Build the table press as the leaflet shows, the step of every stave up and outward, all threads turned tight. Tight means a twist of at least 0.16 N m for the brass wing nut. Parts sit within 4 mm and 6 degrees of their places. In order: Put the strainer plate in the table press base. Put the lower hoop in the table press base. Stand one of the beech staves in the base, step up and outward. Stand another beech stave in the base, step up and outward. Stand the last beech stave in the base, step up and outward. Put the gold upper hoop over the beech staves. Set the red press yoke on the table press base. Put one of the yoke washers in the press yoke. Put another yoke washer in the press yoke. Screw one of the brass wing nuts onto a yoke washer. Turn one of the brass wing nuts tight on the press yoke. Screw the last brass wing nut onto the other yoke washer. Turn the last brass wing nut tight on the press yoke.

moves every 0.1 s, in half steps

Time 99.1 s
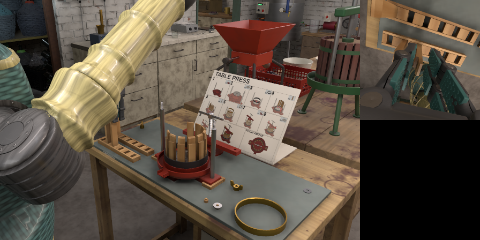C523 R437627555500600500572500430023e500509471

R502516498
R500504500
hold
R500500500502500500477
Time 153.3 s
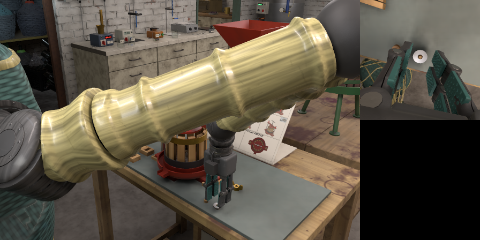C523 R531652458500600501572501430035e563521367

R498536500e508518519
R498524500e505510514
Re501504506
R500502500
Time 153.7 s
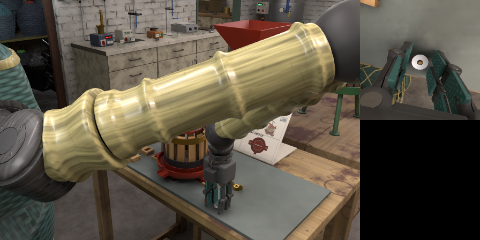C523 R531656458500600501572500430035e564524370

hold
hold
R498500502500500500483
hold
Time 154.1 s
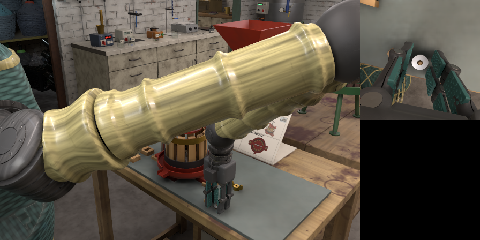C523 R531657458500600501572501430025e564524370

hold
hold
R500494500
R498476502500500500496
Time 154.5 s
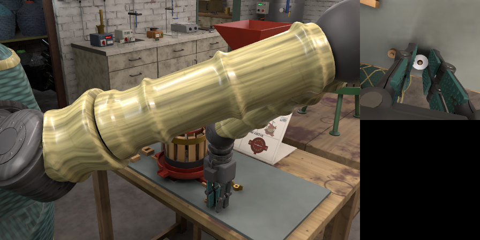C523 R531656458500600501572501430021e564524370

R491454507
R472438526e487468509
R452432544498500500500e483460535
R437434552e479454552
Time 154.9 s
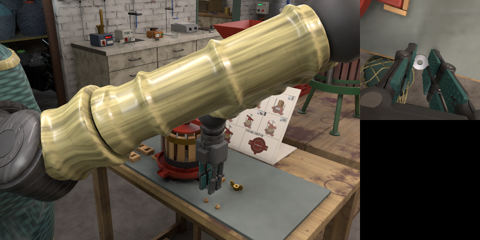C523 R523642465501600501571500430021e561517372

R429436554e474452560
R427438556e472452566
R426442558e470456566
R426442562e468458565
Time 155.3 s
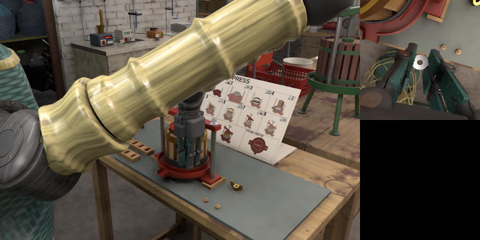C523 R507629477501600500572500430021e555506387

R428444562e464460565
R430442564e462462565
R434442566e462466563
R439442571e460470563
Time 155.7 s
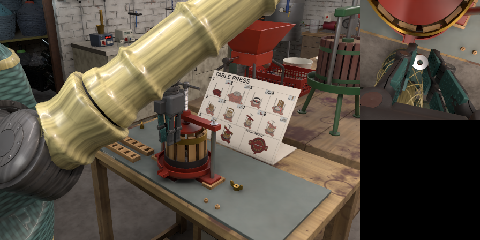C523 R492616491501600500572500430021e546497401

R443444575e460474561
R450444582e460480561
R458446587e462484561
R472448592e467492557
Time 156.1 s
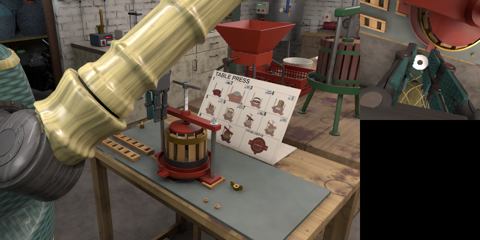C523 R481604509500600500572500430021e537492415

R485452595e471498558
R503460597e475506556
R515466598e479512552
R523482582e488518545
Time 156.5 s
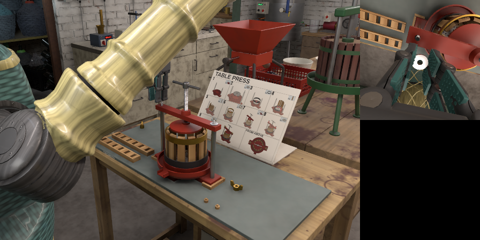C523 R482595530500600500572500430021e531493428

R528494563e493518533
R521510536
R511516515
R504512504
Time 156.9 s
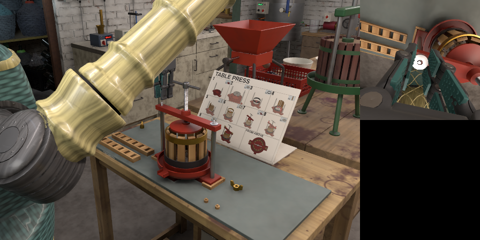C523 R486597537500600501572501430021e530497433

hold
hold
hold
R495502493
R491506487
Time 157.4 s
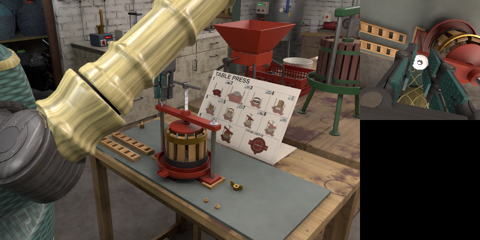C523 R486598537500600501572501430021e530496433

R491510489
R495514493
R496516498
R498514498
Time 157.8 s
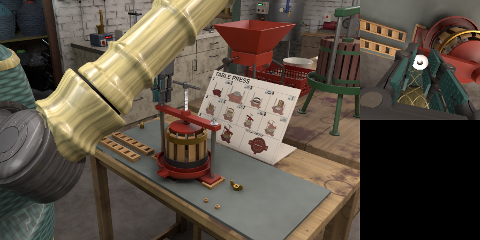C523 R485601535500600501572501430021e530496433

R500514498e508508503
R500514500e508510503
R500510500
hold
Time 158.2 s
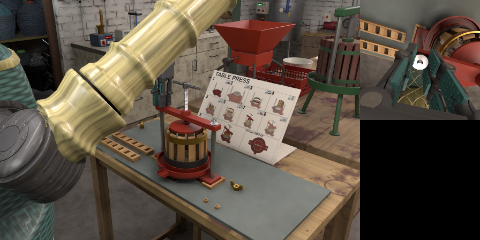C523 R485603535500600501572501430021e531498434

hold
R498500500502500500511
hold
hold
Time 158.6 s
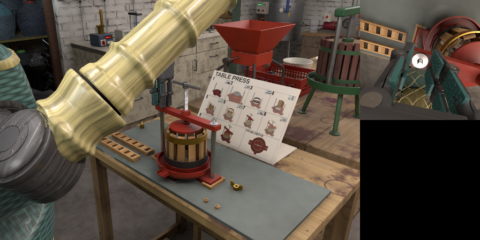C523 R484603535500600501572501430032e531498434

hold
R500496500
R500480500
R496464504500496500500
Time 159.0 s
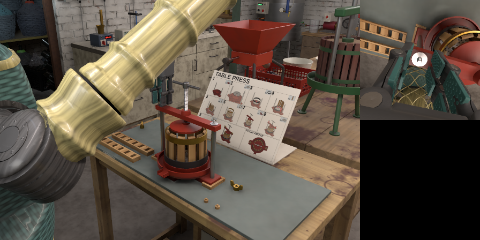C523 R485600535500600502572501430032e531497433

R481466514500484500500
R463482527498474500500e487508529
R451506550498470500500e479524556
R445524571500472500497e467532575
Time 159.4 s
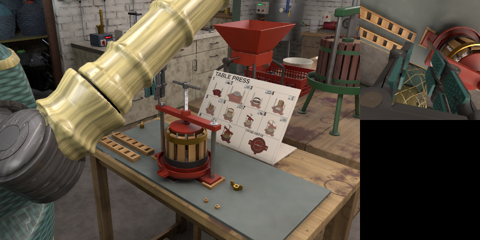C523 R478597541500600501582501443032e528498439

R444534581500474500500e460540585
R450538586502476498500e458546583
R462542587502478500500
R468544587502480500500
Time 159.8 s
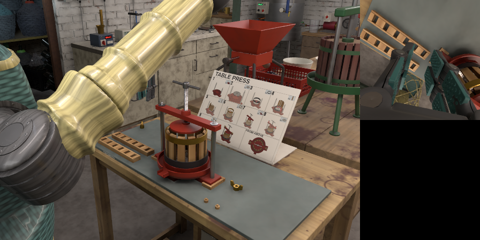C523 R467606559500600500591500459029e518508458

R472546590502482500500
R474548590502482500500e455564574
R478550590502482498500e455572570
R482552589502480498500
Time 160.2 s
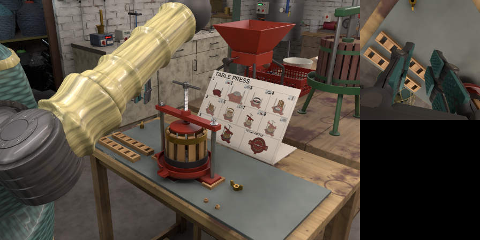C523 R461617581500600500597500475029e508522474

R482556587502480500500
R482558585502480500500
R485564579502478498500
R487568571502476498500e445586547
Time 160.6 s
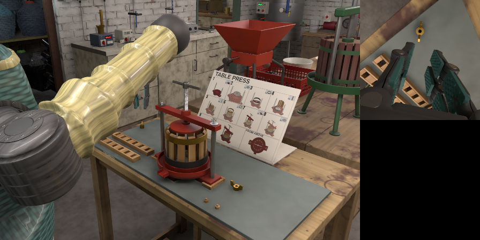C523 R457631599500600499600500491029e495540487

R489568553502476498500
R493564533502478498500
R497546516502484500500
R499530506502490500500
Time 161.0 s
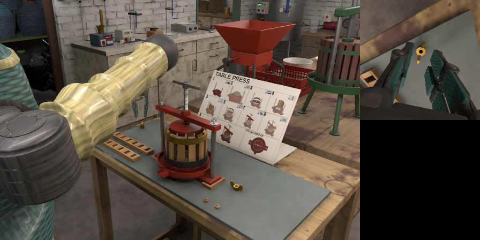C523 R455643606499600499600501505029e487554494

R502514502
hold
hold
hold
R500518496
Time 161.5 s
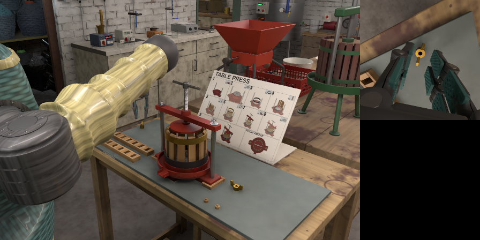C523 R456644606500600500600500506029e487555494

R502538496502502500500
R502548496e506528503
R500546498500502500500e502532502
R498536498
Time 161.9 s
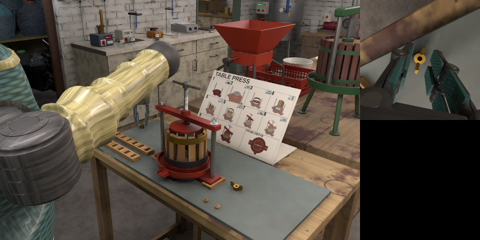C523 R456653605500600501600500505029e487560494

R498522500
R500510500
hold
hold
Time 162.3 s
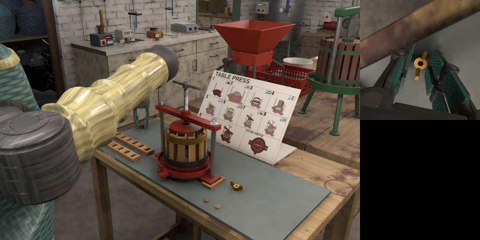C523 R456656605500600501600500505029e487562494

hold
R500498500500500500471
hold
hold
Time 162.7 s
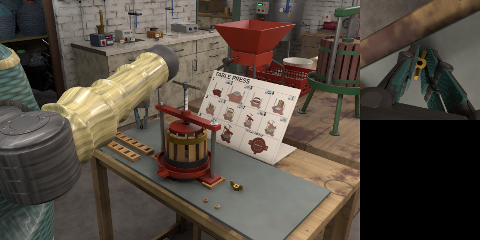C523 R456656605500600501600500505015e487562494

hold
R500498498
R500484498
R502466496
R508450479
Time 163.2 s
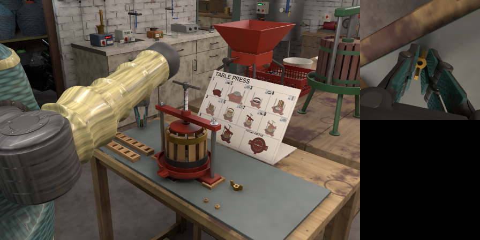C523 R456654605500600501600500505015e488559494

R516442459e549440472
R527432442e568430458
R530428432e571426452
R531426428e567422446
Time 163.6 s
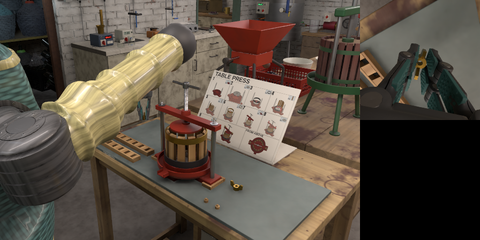C523 R461639594500600502600500505015e501544486

R529428428e561428443
R531428428498498500500e557434443
R531430426
R531430426
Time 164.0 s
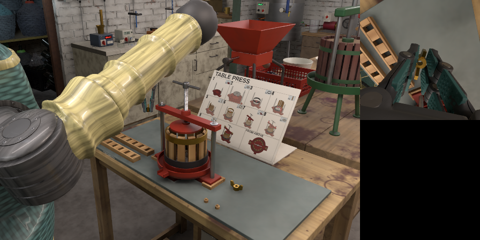C523 R468624578500600502600499506015e514528473

R531430426e550444434
R533430425e551448430
R533432425e547450428
R531432425e543452428
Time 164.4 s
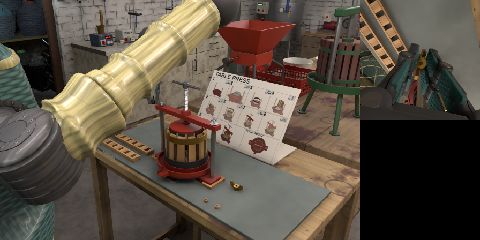C523 R475609562500600502600499506015e524516457

R531434426e539456425
R531440428e537462427
R528448432e534470431
R523464444
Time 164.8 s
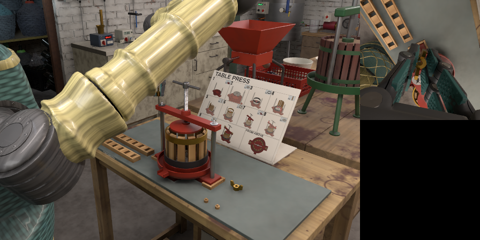C523 R481596546500600502600500506015e533507441

R518484455
R510502475
R505514490
R500512498
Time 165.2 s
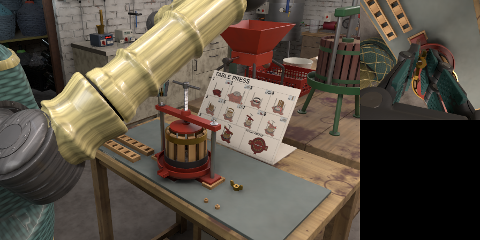C523 R484595540500600501600500506015e536505436

hold
hold
R501498492
R501500484
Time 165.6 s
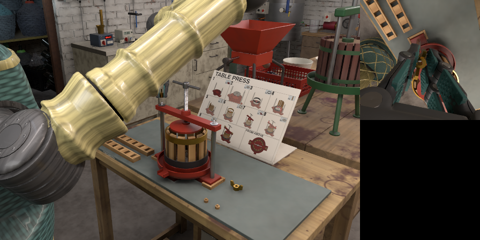C523 R484596539500600501600500506015e536505435

R502502480500500502500
R502502480
R501506486
R501510492
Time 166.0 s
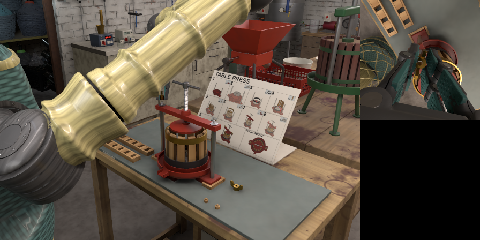C523 R485597536500600501600500506015e538505432

R498510496
R498510500e506510503
R500510500
R500510500
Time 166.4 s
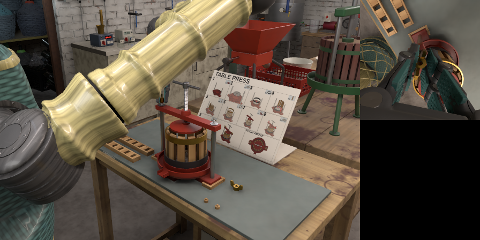C523 R485599535499600501600500506015e539507432

R500508500
hold
hold
hold
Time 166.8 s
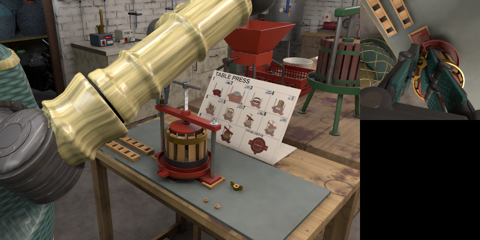C523 R485600535499600501600501506015e539507433

R500498500500546500500
R500498500500592500500e474462500
R500498498500610500500
R500498498498602500535e466458501
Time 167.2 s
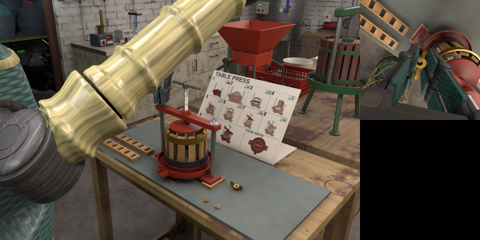C523 R485600535499600501588501453015e534500433

R500498498498564500500
R502498500500524500500
hold
R496498498
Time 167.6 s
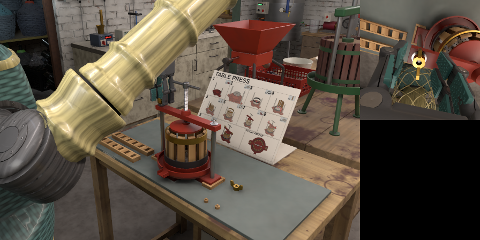C523 R485600535499600501571501430050e531497433

R479494488
R462490480
R448490479e484482503
R443496487e481486512
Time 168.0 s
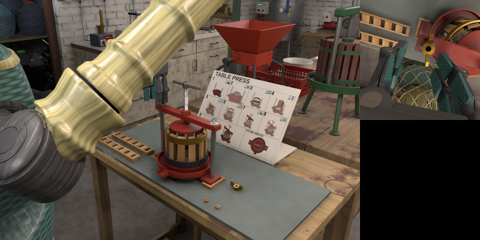C523 R478599531499600501572501430050e529494432

R449500507e476494524
R463502529e475502534
R484500547e480512538
R505500559e489520537
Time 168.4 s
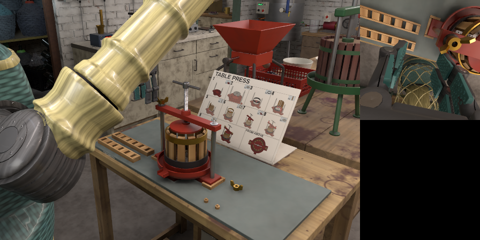C523 R470599536500600501572501430050e523494439

R534500567e499528534
R560502566e508532527
R568502546e515528511
R562502520e520520496
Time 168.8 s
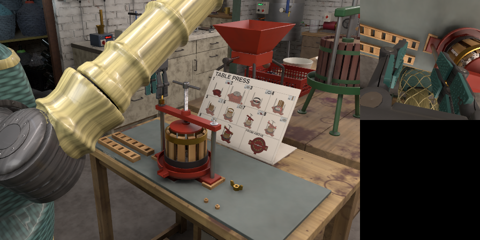C523 R479599549499600500572501430050e525500445

R551498493502500498500e522506478
R539500471e525496466
R516500453e522488460
R493500441e516480459
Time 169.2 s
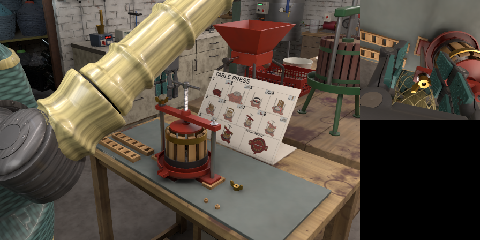C523 R488599546499600501571501430050e530500438

R462498432e505474464
R438498432e495470471
R432498454e483474490
R438500480e477484510
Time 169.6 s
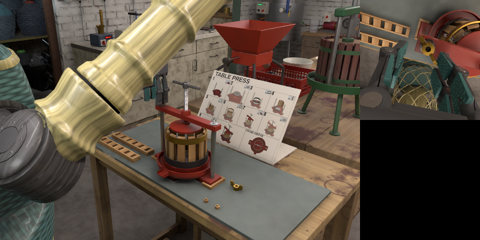C523 R478599531500600502572501430050e529494432

R447500509e476492526
R461500529e475502536
R482500547e480512538
R505500559e489522537
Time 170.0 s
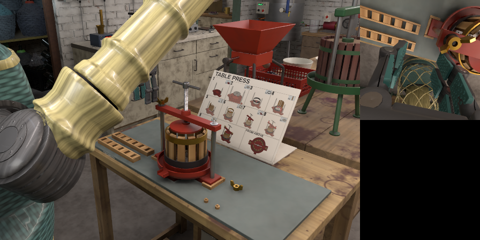C523 R470599536500600501572501430050e523494439

R536500568e499528532
R560502566e508532525
R568502546e515528511
R562502520e520518496
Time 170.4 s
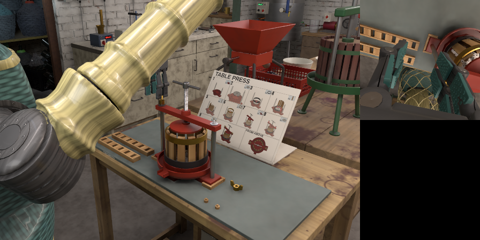C523 R479599549499600500571501430050e525500445

R551498493e524506478
R537500471e525498466
R516500453e522488460
R495500441e516480459
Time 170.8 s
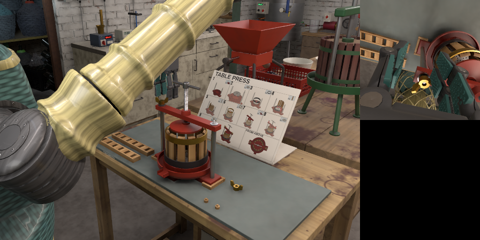C523 R488599546499600501571501430050e530500438

R464498432e505472462
R438498432e495470471
R430498451e483474490
R436500478e477482510
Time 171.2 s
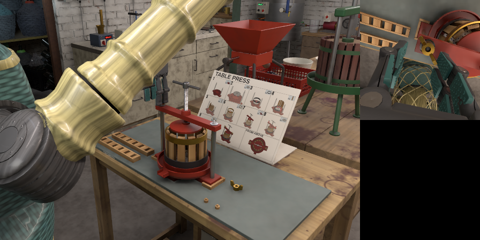C523 R480599532500600502572501430050e529494433

R447500509e474492526
R461500531e475504536
R482500547e480514540
R507500559e488520539
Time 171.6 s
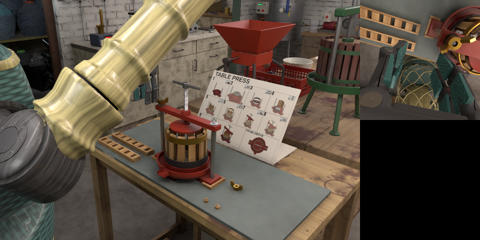C523 R470599536500600501571501430050e524494439

R536502568e499528532
R560502566e508534525
R568502548e515528511
R562500522e520518496
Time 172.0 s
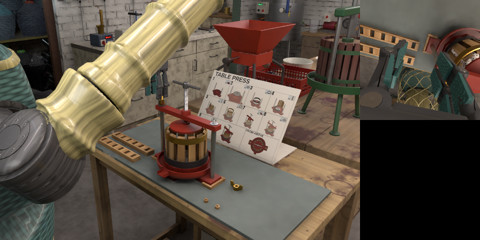C523 R480600549499600500571501430050e525501445

R549498492
R537500469
R518500451
R495500441e518484457
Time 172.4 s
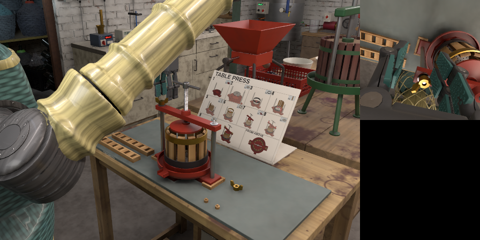C523 R488600544499600501571501430050e529500439

R462498434e507478465
R440498434e494472473
R432498452e483472490
R436500478e477482510
